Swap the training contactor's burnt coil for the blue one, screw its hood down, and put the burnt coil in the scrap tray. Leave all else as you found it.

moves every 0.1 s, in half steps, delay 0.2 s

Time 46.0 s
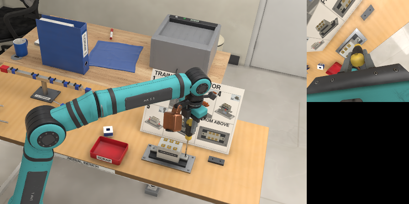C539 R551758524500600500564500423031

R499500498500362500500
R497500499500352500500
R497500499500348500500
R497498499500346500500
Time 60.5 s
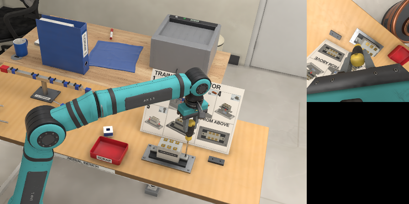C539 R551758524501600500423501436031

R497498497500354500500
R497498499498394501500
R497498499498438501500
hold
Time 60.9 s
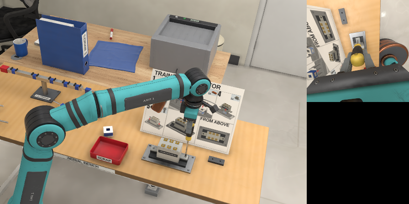C539 R551758524500600501494501400031

R496498500500492500500
hold
hold
R497476499
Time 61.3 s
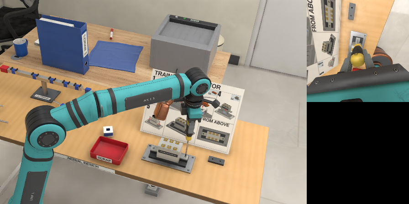C539 R551758524500600500512500401031

R497454499501506502500
R496438500500538500500
R493436499500576500500
R492442501500608500500
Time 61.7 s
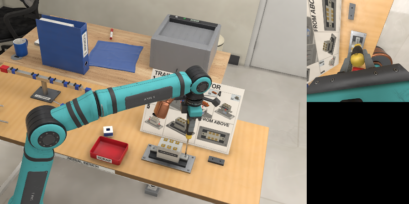C539 R551753524500600500508500400031

R490448502500626500500
R486452503502634499500
R482456503502638499500
R476460505502638499500
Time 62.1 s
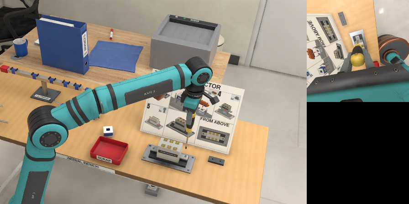C539 R550745524500600500448500415031

R474464506500636500500
R471468507500636500500
R466472507500636500500
R461474509499638498500
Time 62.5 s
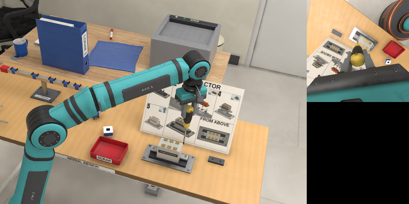C539 R546740525499600500404499473031

R457478511499638498500
R454482514499640498500
R450486516502638499500
R448490514502638499500
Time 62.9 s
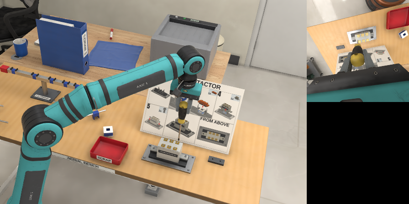C539 R540736527500600500411500546031

R444492516502638499500
R444494516499638498500
R446496517499638498500
R448498514500638500500
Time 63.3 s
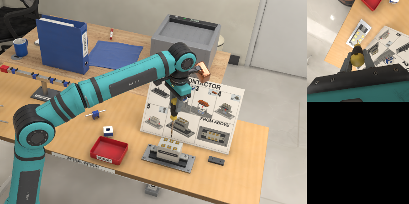C539 R533736530500600501466499594031

R449500514500638500500
R453504512500638500500
R457508511500638500500
R463514510500638500500
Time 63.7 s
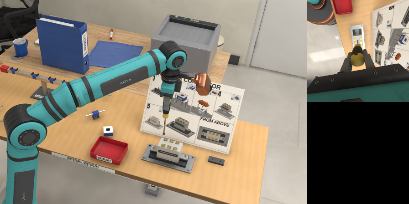C539 R525736532501600500539499592031

R467518509500640500500
R469522508501640502500
R473526507501640502500
R476532505501638502500
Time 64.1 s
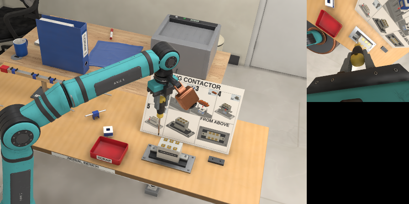C539 R520739534501600500592499540031

R483534505500636500500
R486536503500630500500
R490536502500620500500
R492540501501596502500
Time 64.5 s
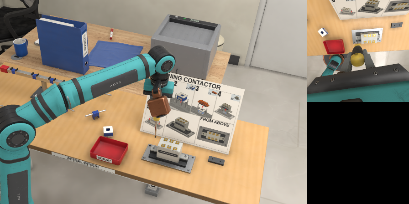C539 R517745535501600500594499467031

R496540500501572502500
R496538500501542502500
R497532499
R497522499
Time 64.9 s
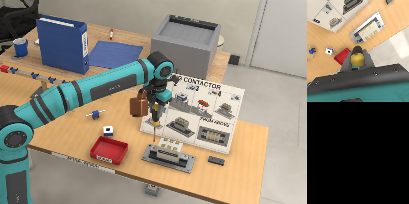C539 R517751535500600500570500429031

R497512499
hold
R497500499500502500500
hold
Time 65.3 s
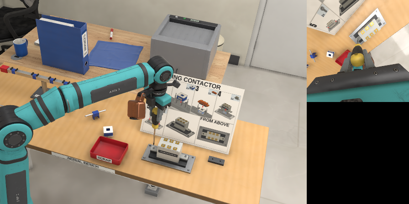C539 R517755535500600500568500427031

hold
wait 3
R497506499
R497516497
R497522497
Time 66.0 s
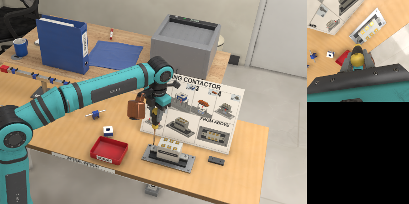C539 R517755535500600500568500426031

R497520497
R497512499
hold
hold
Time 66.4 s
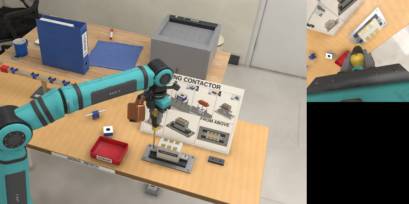C539 R517758535500600500568500426031

hold
R497500499500456500500
R497500497500412500500
R497500497500372500500
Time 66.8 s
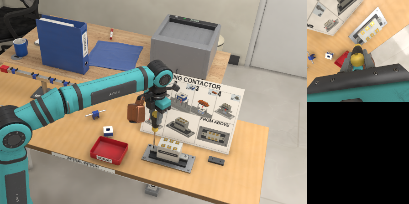C539 R517759535500600500570500429031

R497500499500356500500
R497500499500350500500
R498498501500348500500
R498498501500346500500
